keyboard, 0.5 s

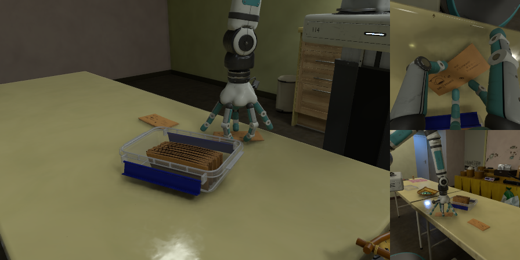R 112 339 801, 0 100 0, -3 0 -100, 61, tips 0 -37 146, 98 -32 141, 22 33 146, -22 33 147, -97 -32 142. Camera 357, -1 38 92, 100 3 0

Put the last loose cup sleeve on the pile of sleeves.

> a47 r36 w26 e10 x15 index -5 2 2
